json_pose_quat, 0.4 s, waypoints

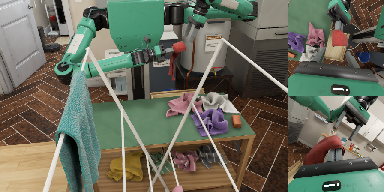R 364 189 1098, -9 99 13, 74 -2 67, 3. L 365 250 1159, -4 -34 -94, -100 -7 7, 70. Base. Camera 1498 -81 1531, -85 7 -53, 10 99 -4
{"right": {"position": [0.364, 0.189, 1.098], "rotation": [0.335, -0.235, -0.614, -0.675], "gripper": 0.003}, "left": {"position": [0.365, 0.250, 1.159], "rotation": [0.140, 0.726, -0.666, 0.103], "gripper": 0.070}, "base": [0.000, 0.000, 0.000]}

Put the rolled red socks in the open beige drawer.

{"right": {"position": [0.371, 0.167, 1.075], "rotation": [0.365, -0.321, -0.646, -0.589], "gripper": 0.000}, "left": {"position": [0.367, 0.243, 1.151], "rotation": [0.148, 0.725, -0.664, 0.102]}}
